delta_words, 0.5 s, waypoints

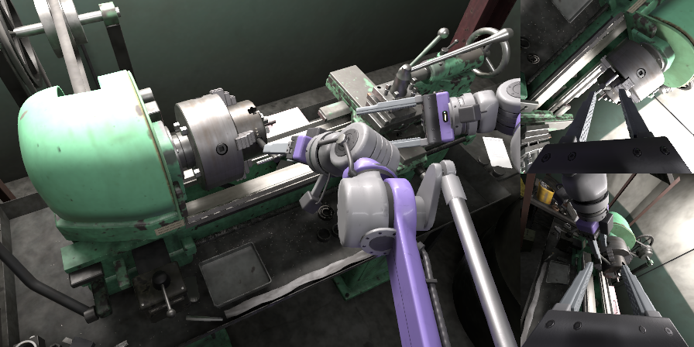R 196 494 486, -94 32 10, -12 -59 80, 54. L 50 561 484, -41 69 60, -88 -48 -5, 43. Camera 992, 1 79 61, 100 -2 0

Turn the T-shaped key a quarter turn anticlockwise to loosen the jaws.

R left 50 down 60 away 74 tipaway 13 cw 4 tipright 10 close 12 L down 11 near 4 tipaway 3 cw 14 tipleft 17 open 3
